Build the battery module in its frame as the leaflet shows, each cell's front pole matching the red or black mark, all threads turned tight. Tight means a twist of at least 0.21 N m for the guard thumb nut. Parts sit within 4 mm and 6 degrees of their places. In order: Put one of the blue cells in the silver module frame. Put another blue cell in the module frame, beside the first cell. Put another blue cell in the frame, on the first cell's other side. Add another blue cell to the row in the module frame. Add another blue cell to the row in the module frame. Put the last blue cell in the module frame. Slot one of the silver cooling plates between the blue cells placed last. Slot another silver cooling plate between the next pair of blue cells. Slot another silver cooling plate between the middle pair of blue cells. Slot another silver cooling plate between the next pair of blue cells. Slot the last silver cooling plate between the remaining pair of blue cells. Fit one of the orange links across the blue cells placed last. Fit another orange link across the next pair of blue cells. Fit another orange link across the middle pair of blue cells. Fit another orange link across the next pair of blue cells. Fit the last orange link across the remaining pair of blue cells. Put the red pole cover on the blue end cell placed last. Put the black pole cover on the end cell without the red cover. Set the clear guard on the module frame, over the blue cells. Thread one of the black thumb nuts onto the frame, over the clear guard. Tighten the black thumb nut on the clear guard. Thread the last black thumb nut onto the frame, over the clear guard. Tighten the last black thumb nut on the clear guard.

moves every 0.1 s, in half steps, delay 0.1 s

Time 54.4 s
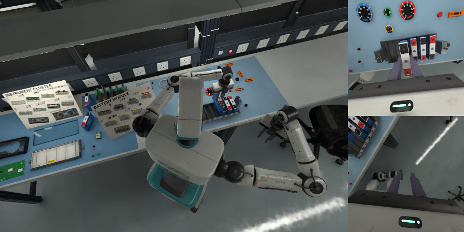C561 R618738342501600501573500431033e639704278 L574770428501600500596499527026e500707415

L498554501e499526503
L499558498e498524501
L499552498e500524500
L500546500e506524498
L500540500e501518497
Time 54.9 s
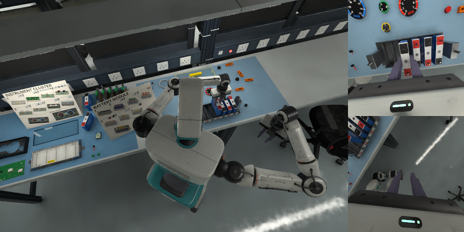C561 R618738342501600501573500431033e639704278 L574785428500600500596500527026e499714415

L500532500
L500526500
L500520500
L500516500
L500508500
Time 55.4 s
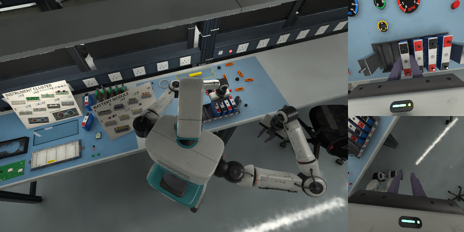C561 R618738342501600501573500431033e639704278 L574795428500600500596500526026e500719414

hold
hold
L499502498500500500510
L499502498500500500507
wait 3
L501500502
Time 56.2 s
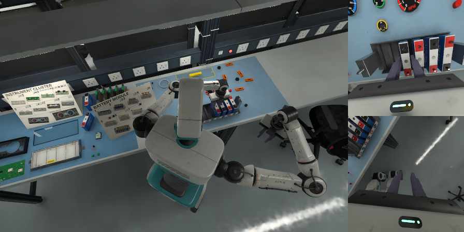C561 R618738342501600501573500431033e639704278 L574796428500600500596500527033e500719414

hold
hold
hold
L500478500
L499454498
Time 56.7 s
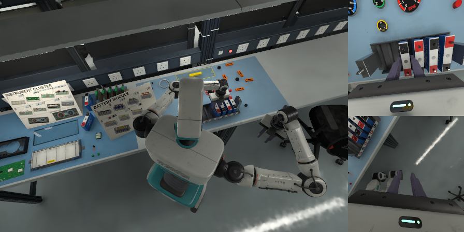C561 R618738342501600501573500431033e639704278 L574796428500600500596500527033e500720414

L492428501
L482412502
L455414505503500501500e452452527
L427430508505500502500e426456536
L406450509505502502500e409464538
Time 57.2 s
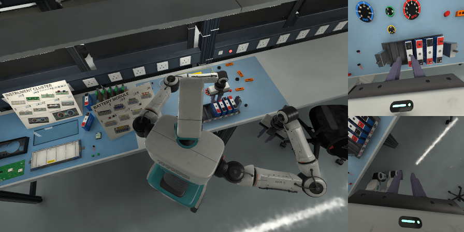C561 R618738342500600501573500431033e639704278 L567775428500600502596499527033e494710418

L398462510503502503503
L394468511503500503500
L394468511503500503500
L393470509503500503500
L394470511503500503504
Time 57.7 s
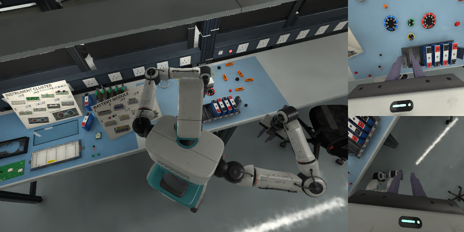C561 R618738342500600501573500431033e639704278 L539765431500600507597499526036e467703427

L394472511506500504500e406484497
L394472511506500504500e403482489
L391472510504500505500
L391474510503500503500
L392474512503502503503
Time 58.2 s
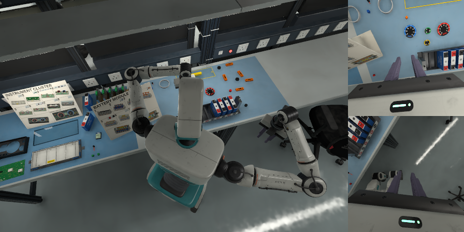C561 R618738342500600501573500431033e639704278 L510757434498599512597499525037e440700425

L392474512506502504500
L392476512506500504500
L392476512505500502500
L392476512505500502500
L391478510504500505500
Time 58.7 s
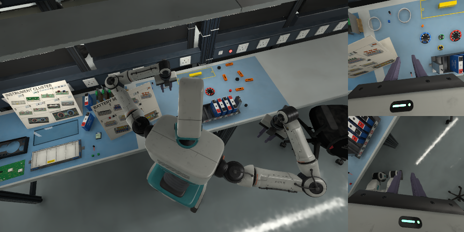C561 R618738342500600501573500431033e639704278 L481750437497598518597498524040e414702414

L394478511504500505503
L394478511505500502500
L392478512507500502500
L392480512506500504504
L392482512506500504500
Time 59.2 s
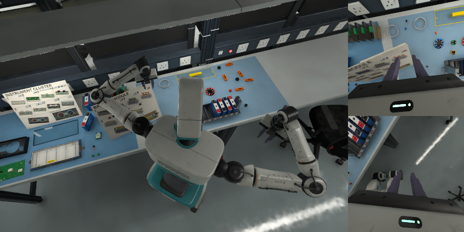C561 R618738342500600501573500431033e639704278 L452743440496597523597499524044e395707396

L392482512505500502500
L392482512505500502500e471528440
L392482512508500504500e480530448
L392484512508500504503e479522446
L391486510505500502500e481504445
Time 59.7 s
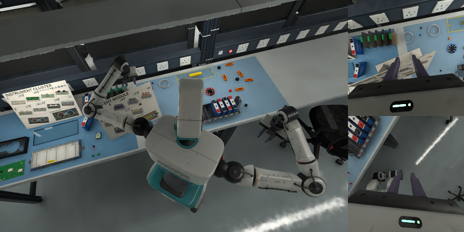C561 R618738342501600501573500431033e639705278 L422739444494596529597499523047e385715379

L391486510505500502500e484492446
L392486512508500504500e485482444
Re499498498 L392486512508500504500e487472445
Re500502500 L392486512508500504500e492468452
L392486512508500504503e496478470
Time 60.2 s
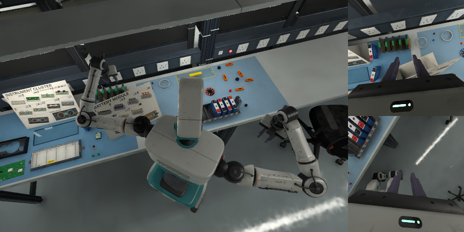C561 R618738342501600501573500431033e639704277 L392735446493594533597499523047e381712363

L390488513508500504500
L391490515507500502500
L393492514507500502500
L393492514508500504500
L393492514508500504500
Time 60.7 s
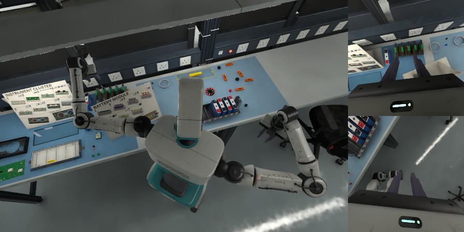C561 R618738342501600501573500431033e639704278 L362732449492592539598499522050e380709360

L391492515508500504500
L393494516508500504503
L409500512
L427504510503498503500
L436506512505498502500
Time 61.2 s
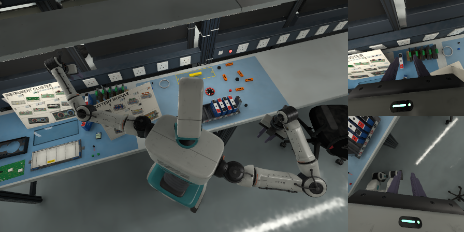C561 R618738342501600501573500431033e639704277 L335731452492590543598499521052e382706369

L450530509
L467562509
L479578507501500504500
L491586503
L498594501
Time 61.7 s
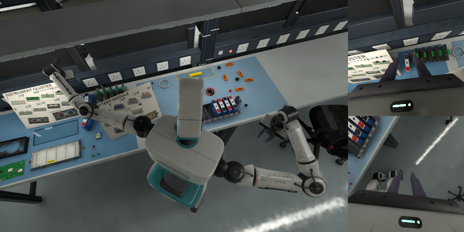C561 R618738342500600501573500431033e639704277 L325745453490589545598500521053e383707374

L503602501
L503606501
L502606499
L502602499
L502582499
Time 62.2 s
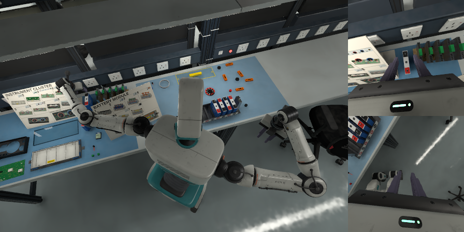C561 R618738342500600501573500431033e639704278 L325773453490588546598500521053e381716366

L500556500
L500528500
L500508500
hold
hold
L500500500
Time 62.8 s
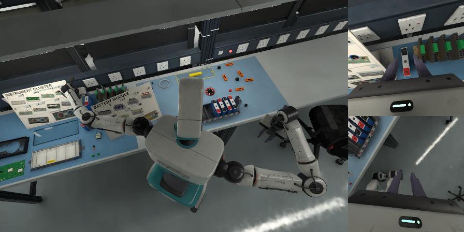C561 R618738342501600501573500431033e639704278 L325783453490588546598500521053e382720366

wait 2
L495516498
L492534494
L494544496
L497546499
L499544498
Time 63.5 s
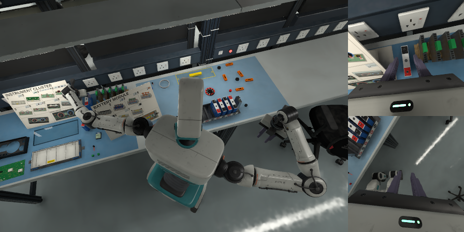C561 R618738342501600501573500431033e639704278 L324790453490588546598500521053e382722368

L500538500
L500522500
L500506500
hold
L500500500500498500461
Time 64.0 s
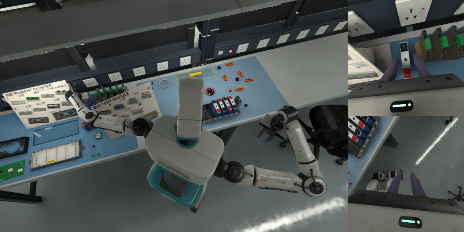C561 R618738342501600501573500431033e639704278 L324797453490588546598500521053e383725370

hold
hold
hold
hold
hold
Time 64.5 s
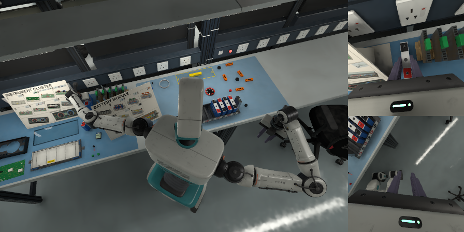C561 R618738342501600501573500431033e639704278 L324797453490588546598500522026e383725369

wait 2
L500480500
L500456500
L501424502
L500398500
L500388500
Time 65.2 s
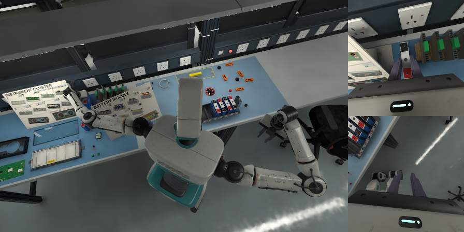C561 R618738342501600501573500431033e639704278 L324789452490589545598500522026e382722368

L501388502
L501388502
L501388502
L501390502
L501396502
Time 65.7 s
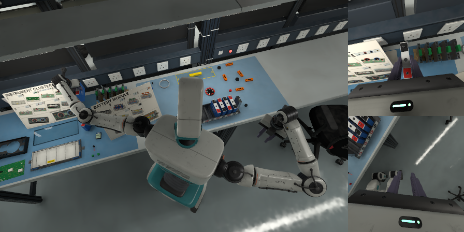C561 R618738342501600501573500431033e639704278 L324759452490589545598500522026e382712368

L506406500502504499500
L513412500502506499500
L527422499503510501500
L561438498503522501500
L591452494503532501500
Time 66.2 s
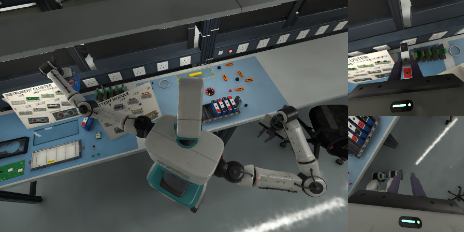C561 R618738342501600501573500431033e639704278 L327735452492589545598500517026e384704374

L609470490502538499500
L616484487499542498500
L616488487499542498500
L616486487501542497500
L616486487501542497500
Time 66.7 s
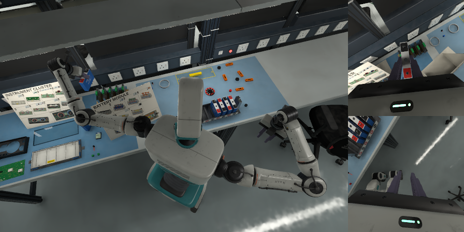C561 R618738342501600501573500431033e639704278 L355728450507589546599501483026e381708363

L616488487500542500500
L616488487500542500500e499500492
L616488487499542498500e501498496
L614490488501542497500
L614490488501542497500
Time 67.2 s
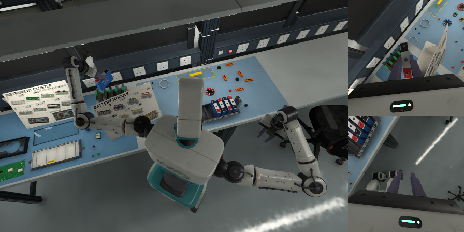C561 R618738342501600501573500431033e639704278 L386726447524589539585500448026e380709360

L614490486501542497500
L616492485499542498500
L616494485500542500500
L614494486502542499500
L612494487501542497500
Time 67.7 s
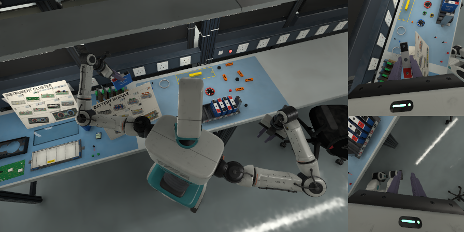C561 R618738342501600501573500431033e639704278 L417725443537589527559500419026e381710366

L611494485499540498500
L613496484499540498500
L611498485501542497500
L609500485502542499500
L609500485500540500500
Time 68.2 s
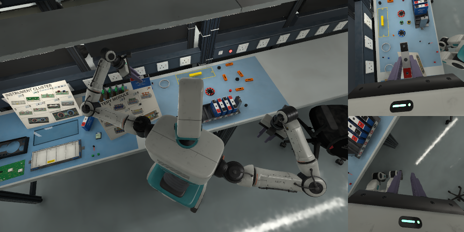C561 R618738342501600501573500431033e639704278 L448725439545589511524500403026e386709380

L609500485499540498500
L609502484499540498500e548496570
L609502484501540497500e556490570
L607502484501540497500e563492571
L605504485500540500500e571494571
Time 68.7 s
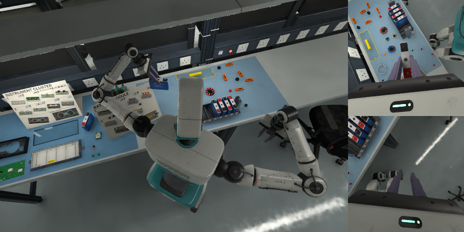C561 R618738342501600501573500431033e639704278 L477726435546589493485500401026e398708400

L605506485500540500500
L605506487501538497500
L605510485501538497500
L605510485500540500500
L604508487500540500500
